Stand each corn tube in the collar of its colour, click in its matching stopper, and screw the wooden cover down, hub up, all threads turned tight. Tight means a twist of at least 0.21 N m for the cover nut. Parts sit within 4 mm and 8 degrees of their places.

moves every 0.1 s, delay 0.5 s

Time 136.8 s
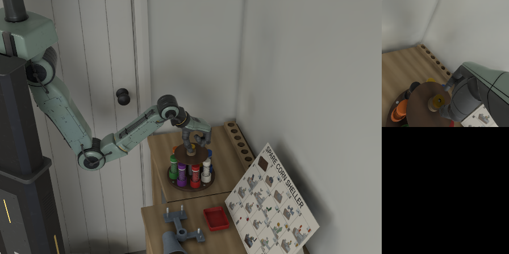C536 R509815653500600499586500551032t512518649i520586650m508552589r486548580e414805623

R513500488501491500500t493512499
R505500482501491500500t490505500
R495501482500491500500t490498500
R487501486500491500500t492493501
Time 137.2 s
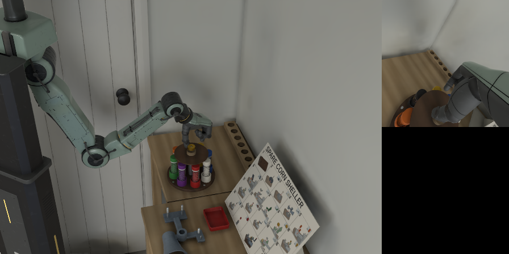C536 R513815659500600500579500561031t528519649i520586650m508552589r486548580e420803625

R481502494500491500500t496490501
R479501500500491500500t500488502
R482500499t504490502
R487500495t508495501
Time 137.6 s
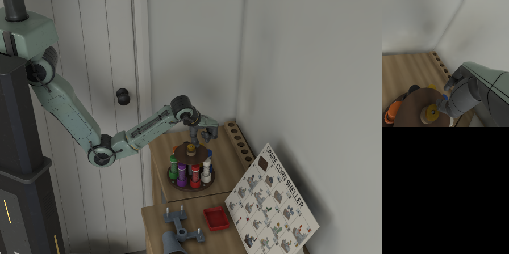C536 R515815652500600500569500572012t518538647i520586650m508552589r486548580e424801622

R493500495t506499500
Rt503502500
Rt501503500
R501500500500499500500
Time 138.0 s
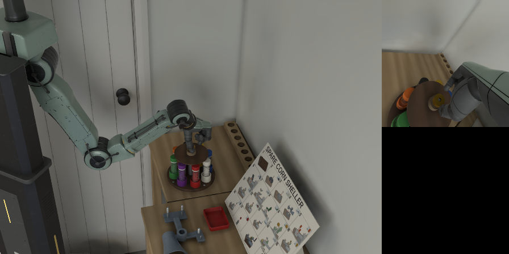C536 R508815651500600500562500579025t514525649i520586650m508552589r486548580e420803620

hold
hold
R498500513
R498501526500501500500
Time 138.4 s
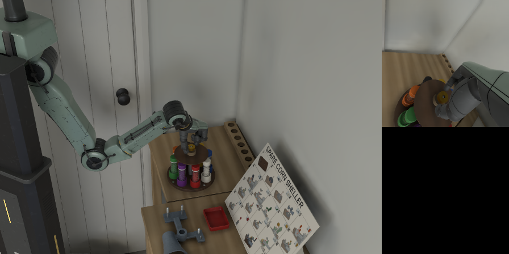C536 R507815650500600500562500579024t520526649i520586650m508552589r486548580e419803620

R504501526
R512500520t499504499
R520500510t498506499
R524500499t496507499
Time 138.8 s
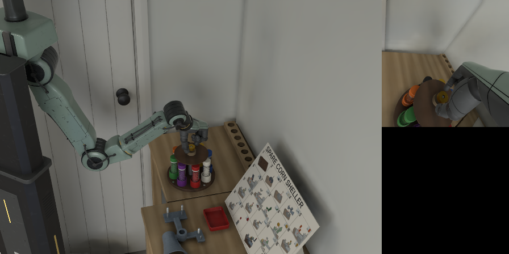C536 R506815653500600500561500579026t520524649i520586650m508552589r486548580e419803621

R520500487
R512500478t493500500
R499500476t495496500
R488500480t498495500
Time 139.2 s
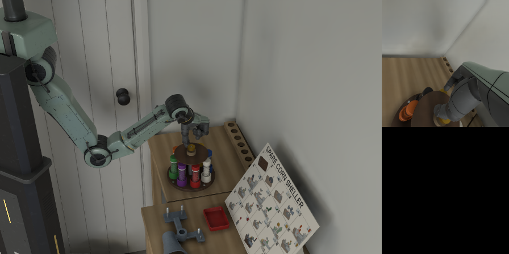C536 R510816661500600500562500578025t524526649i520586650m508552589r486548580e422802624

R480500491500501500500t500495500
R478500501t502496501
R483500512t503498501
R489501521t505500501
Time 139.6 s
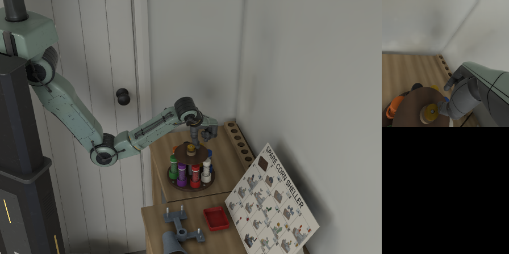C536 R515816652500600500562500578020t516530648i520586650m508552589r486548580e426800621

R501500523t505503500
R513500520t504507500
R521500510t501509499
R524500499t498507499
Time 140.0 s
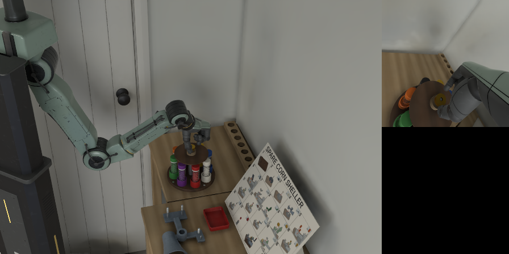C536 R507816653500600500563500578028t516522649i520586650m508552589r486548580e419803621

R520499487t495505499
R512500479t493500500
R499501477500501499500t493496500
R488501480t495492501
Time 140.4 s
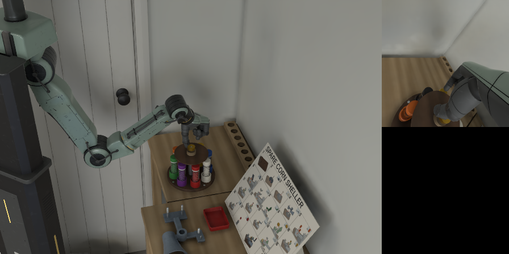C536 R512816660499600500563500578022t526528649i520586650m508552589r486548580e422802624

R480500490t498490501
R477500501t501491501
R482500513t503495501
R491500521t504499501
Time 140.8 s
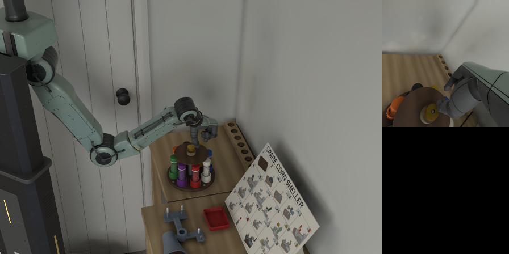C536 R516816653500600500563500577015t518535647i520586650m508552589r486548580e425801622

R503500522t505502500
R513500519500501501500t503505500
R520500510t501509499
R524500499t498510499
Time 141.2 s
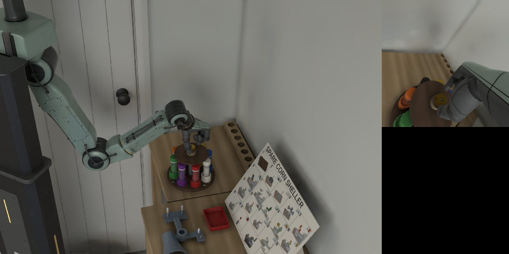C536 R507816653501600500563500577029t515522649i520586650m508552589r486548580e418804621

R520500487t494507499
R512500478t492502500
R499500476t493497500
R488500480t495493501
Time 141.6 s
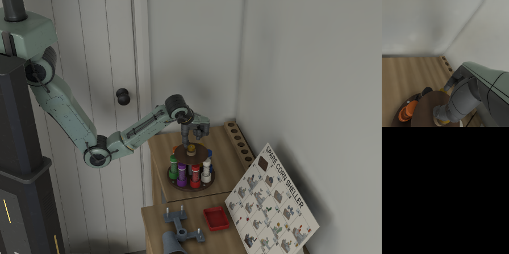C536 R510816660499600500564501577028t525522649i520586650m508552589r486548580e422802624

R480500490t499493501
R477501501500501500500t501494501
R482500513t504496501
R491500521t505499500
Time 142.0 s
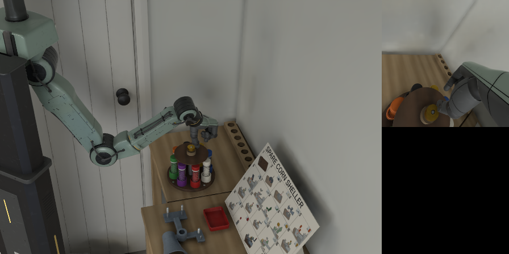C536 R516816653500600500564500577016t518534648i520586650m508552589r486548580e425800622

R503500522
R514500519t503506500
R521499509t500506500
R524499498t497507499
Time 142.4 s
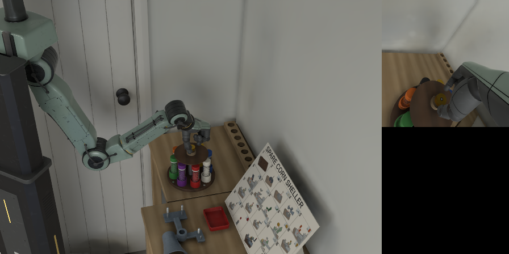C536 R507816653500600500565500576027t515523649i520586650m508552589r486548580e418804621

R519499487t494505499
R511500478t492501499
R499501476t493496500
R488501481500501499500t496492501
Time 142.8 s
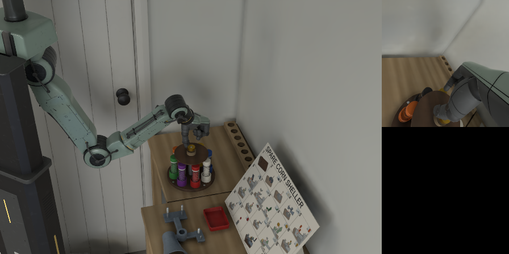C536 R511816660499600500565501576026t525524649i520586650m508552589r486548580e422802624

R480500491t499493501
R478500500500500500500t502497501
R483500500t505502500
R491499496t505508499i501496499m500500499r500501499
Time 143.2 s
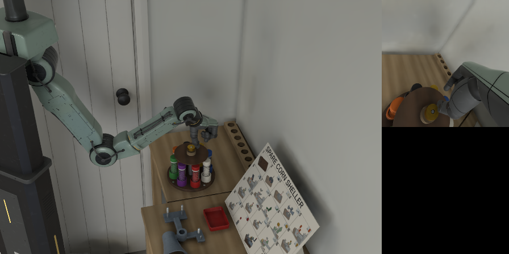C536 R515816652500600500565500576018t516532647i520586650m508552589r486548580e425801622

Rt503512498i501491498m500500496r500500496
Rt502512498i502489498
R500500500m500500496r500500496
Rt500494501i499506502m500500503r500500503
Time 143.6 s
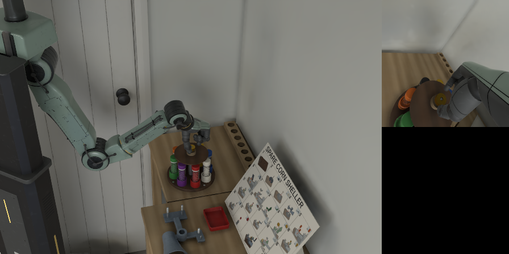C536 R507816650501600500565499576023t518527648i520585650m508552589r486548580e418804620

Rt500498501i499504502
Rt501509498i501493499m500500501r500500501
Rt502522494i503479494m500500496r500500497
Rt502524493i503477493
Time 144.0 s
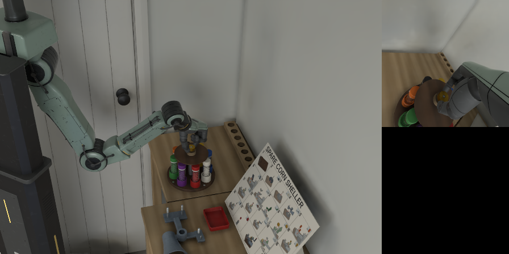C536 R506816649500600500565500576012t520534648i521578648m508552585r486548575e417804620

Rt502524493m500500496r500500497
Rm500500496r500500497
R501499501500503500500m500500496r500500497
R501499501500518500500m500500496r500501497
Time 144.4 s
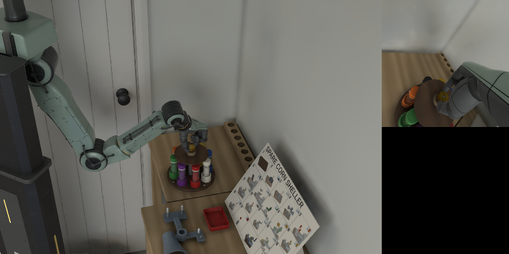C536 R506816650500600500565500576011t520534648i521577649m508552586r486548577e418804620

R501499500500534500500m500500496r500501497
R500500500500540500500
R500500500500540500500m500501498r500501497
R501499500499540499500
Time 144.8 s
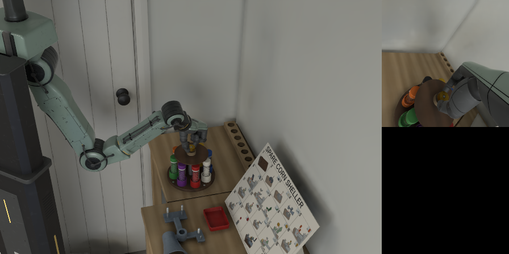C536 R506816650500600500570500572010t519535648i521576649m509552580r486548573e417804620

R500500500499541499500
R500499500499541500500t507524493i503482494m500501499r500502499
R501499500499529500500
R501499500500513499500
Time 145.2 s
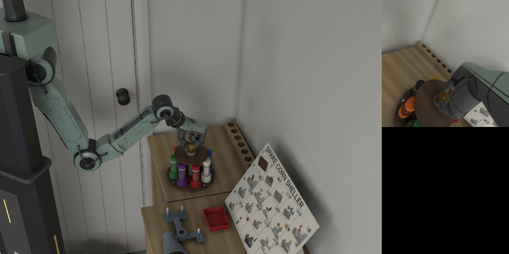C536 R506816650499600501596500528010t517535648i521576649m509552577r486549570e409807623

hold
hold
Rt508520494i502484495
Rt508514497i501493499m499498506
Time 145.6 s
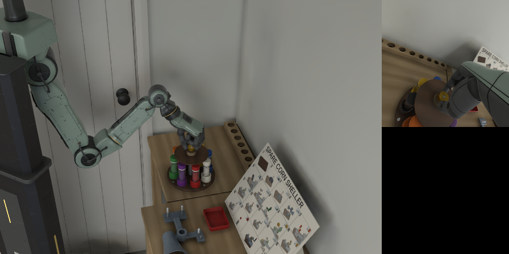C536 R506816650500600500597500474011t516535648i521575649m509554576r486552568e409806629

Rt505497502i501512503m499496527r500499502
Rt501470503i504534504m497522561r500498506
Rt499458500i505541501m498563565r500497508
Rt501464498i506529498m501572542r500498509
Rt503481497i506518496
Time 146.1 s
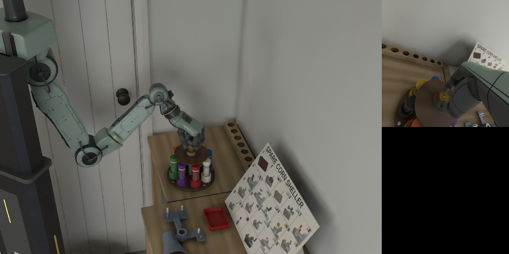C536 R506816650500600501596500471011t516535648i521576649m508554576r486552567e409806629

R499500500t502490498m502521500r500500504
hold
R499500500500499500500t500504500i501499500m500499499
R499500501500492501500t500510501i500494501m500493500
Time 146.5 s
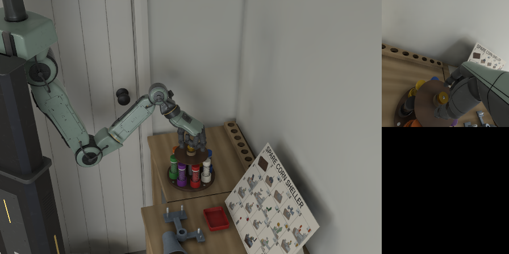C536 R507815650501600501596500471094t517497650i527616652m506605650r486549576e409806629

R499499501499486500500t500512501i500492500m500490500
R499499500500484500500t500511500i500493499m500489500
R499500499500483500500t500510500m500489500
R499500499500483500500t500510500i500495499m500489500
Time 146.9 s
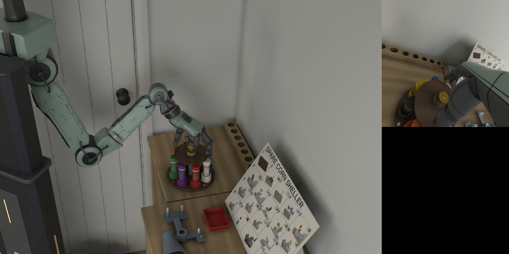C536 R507815650501600500596500471115t519488648i530624650m508625650r486549580e409806629

R500500500500484500500t500510500i500493500m500489500
R500500500500484500500t500511500i500491500m500489500
R500500500501484500500t500509500i500490500m500489500
R500500499501485500500t500509500i500490500m500489500
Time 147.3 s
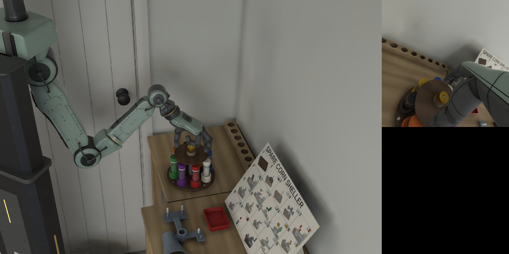C536 R506815650500600500600500492090t520503649i530612651m508613650r486549580e408807626

R500500499500484500500t500508500i500490500m500489500
R500500500500484500500t500508500i500490500m500490500
R500500500500484500500t500509500i500489500m500490500
R500500500500484500500t500510500i500489500m500489500
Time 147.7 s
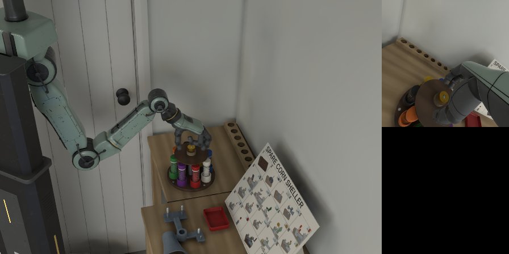C536 R506815650500600500598500518066t520516649i530603650m508599650r486549580e408807624

R500500499500484500500t500510500i500489500m500489500
R500499499500484500500t500511500i500489500m500495500
R500500500501485501500t500504500i500493500m500500499
R500500500501485501500t499501499i500498499m500498499
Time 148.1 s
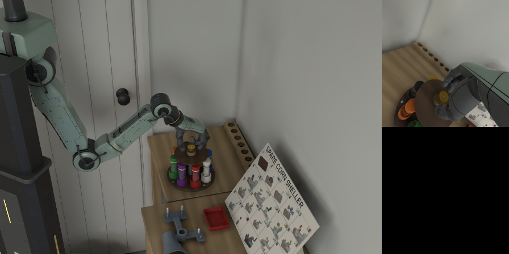C536 R506815650500600500590500544040t520527649i530588650m508583650r486549580e410806622

R500500500500484500500t500513495i499493497m500491497r500500498
R500500500500484500500t502524492i499489496m500486495r500500496
R500500500500485500500t502526491i499488496
R500499500500491500500t501527491m500486495r500500496
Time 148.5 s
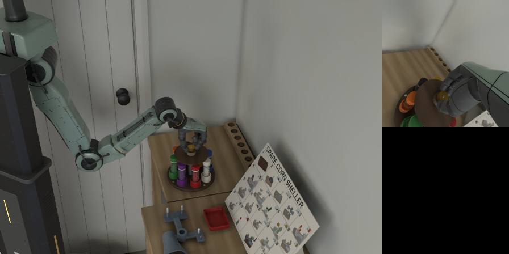C536 R506815649500600500578500563022t520535650i531577651m508576651r486549580e414805621

R499499501500497500500t500530489i498487496m499485494r500500497
Rt500533487i497485495m499483493r500500497
Rt500535486i497485495m499483492r500501497
Rr500501497
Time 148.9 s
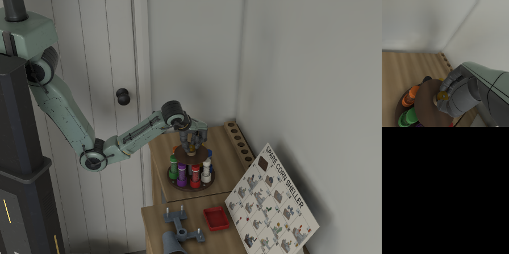C536 R506815649500600500560500580020t522536649i531575650m508574650r486549577e419803620

Rr500501497
hold
R500500501500502500500r500501497
R500500501500513500500
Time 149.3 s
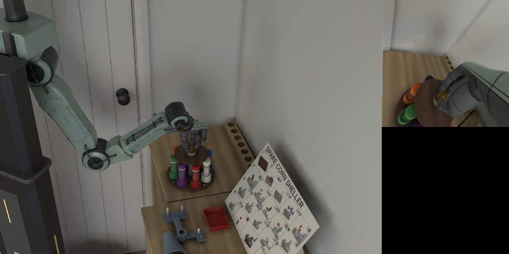C536 R506815649501600500556500583018t522537649i531574650m507574650r486549572e420803619

R499500501500526500500
R500500501500532500500
R500500501500533500500
R501499501500532500500
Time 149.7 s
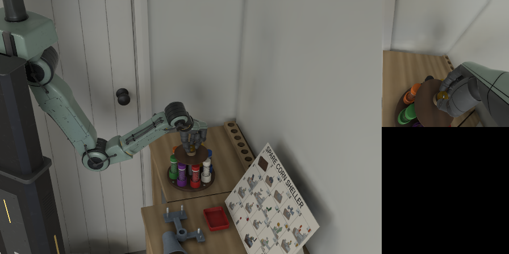C536 R506815649500600500557500582018t521537649i531574650m507573650r486550569e420803619

R501499500500532500500t508531489i497488496m500483493r500501499
R501499500500532500500t510532487m500483492
R501499500499533500500t512534486i497487495m500481491r500501500
R501500500499533500500m499481491
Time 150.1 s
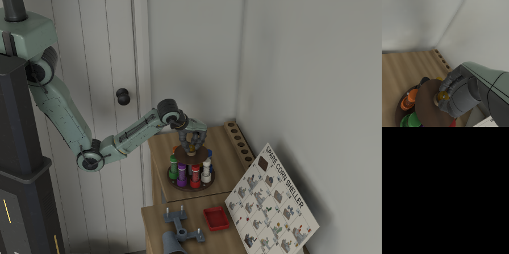C536 R506815650500600500583500555017t516537648i532573649m507574650r486551568e411806622

R501500500500532500500t514534486
R500499499500532500500
R500499499499531500500t518534487m499479491
R500499501499519500500
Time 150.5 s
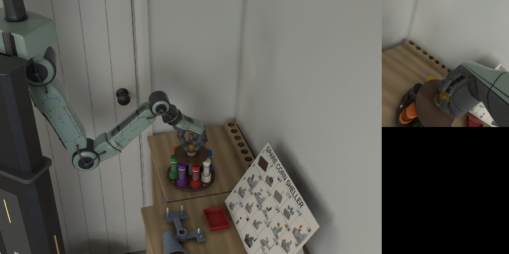C536 R506815650500600501600500510017t513538648i532572649m508575650r486552567e408807626

R501499503500506500500t518533487i495483494m500486494
Rt519533487
hold
Rt516526491i497486495m499490495
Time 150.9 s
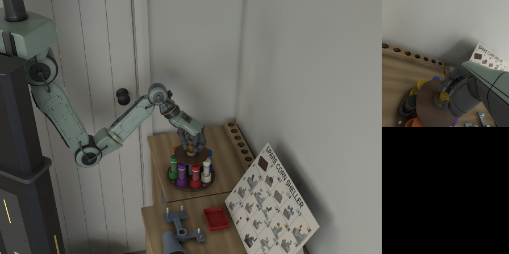C536 R506816649500600500592500462016t511539647i532573649m508574650r486552567e410806631

R502499504t505509498i499495498m500497498
R502498504t499500500i501500500m500501500
Rt500499500i500501500
hold
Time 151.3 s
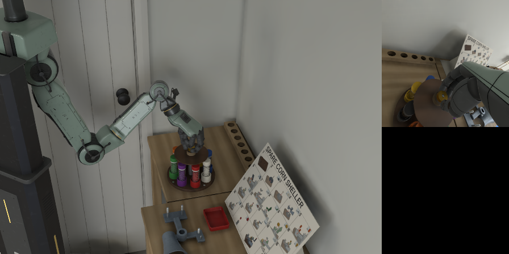C536 R506815649501600500588499452015t512539647i531575650m508570649r486552567e411805631

Rt502500500i500501500m500500499
R500498503t502500500i500502500m500501500
R499487502t504496500i500505500m500505499r500499502
R498475501t508491500i499508500m500510499r500498506
R491472499499494499500t507489501i499510500m500513500r500499506
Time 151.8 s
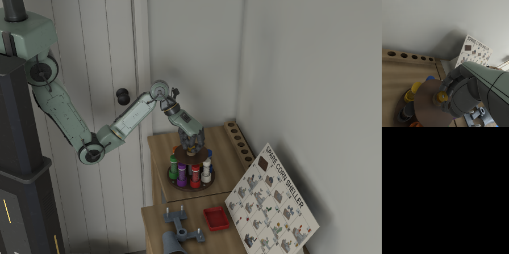C536 R506815649501600500587499451019t510536648i532576650m508573649r486552567e411805632

R484475497498489496500t505489501i499511500m500512501r500499507
R479479495498487494500t502490501i500511500m500510501r500499506
R476481494498486494500t501492500i500508500m500508500r500498505
R476483495498485495500i500504500m500505500
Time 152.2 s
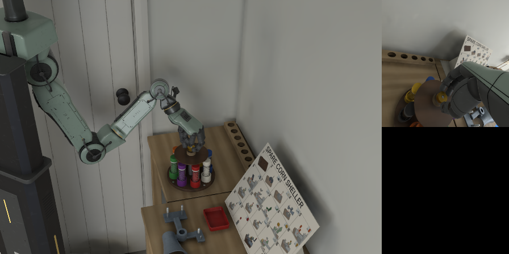C536 R506809650501600500587499451029t514532648i532581650m508579649r486551570e414804633

R478484495498486495500
R482486495498489495500r500500501
R487490496499492497500
R493495499500496499500
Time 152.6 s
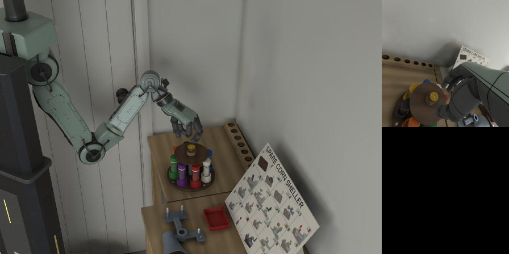C536 R497799648509600498595490469056t519519649i531595650m508593650r487549578e407807630

R498499500
hold
hold
R503503501500495501500t500502500i500498500m500499500
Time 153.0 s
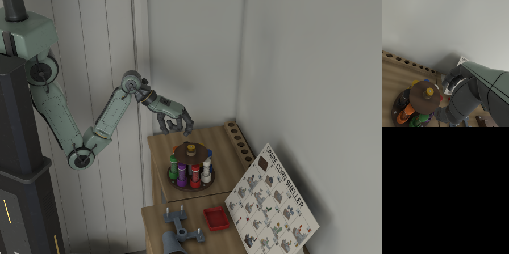C536 R489793646517598498598483487060t519517648i531596650m508595650r486548580e400809626

R507506501499490502500t500505500i500495500m500495500
R511508501499487503500i500495500m500492500
R513510502499484503500t500504500i500495500m500495500
R514511503499483503500t500504500i500495500m500496500
